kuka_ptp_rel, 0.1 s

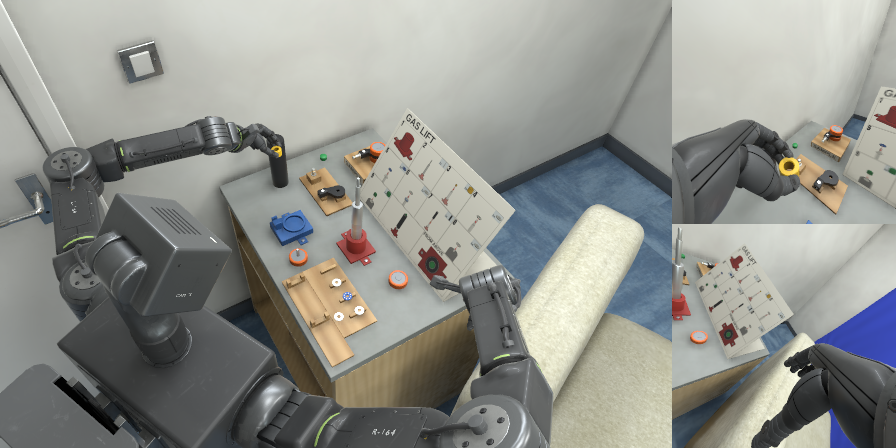R joints -5 133 -1 123 97 -33 46, 466 -325 1047, 0 0 -100, 100 0 0, 81, tips 13 -10 103, 18 89 104, 3 90 105, -11 90 102, -24 88 86. L joints 89 65 -91 99 56 -47 97, 632 298 989, 36 -50 -79, -81 -58 0, 19, tips 13 -24 104, 20 -56 105, 6 -56 105, -8 -36 47, -18 -35 43. Torso joints 672. Base. Camera -88 -389 1865, 53 37 -77, 56 -83 -1

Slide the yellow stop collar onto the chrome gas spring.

L: PTP_REL {A1 1.03, A2 -1.98, A3 0.76, A4 0.28, A5 0.05, A6 -2.78, A7 0.82}
L: GRIP(3.8)
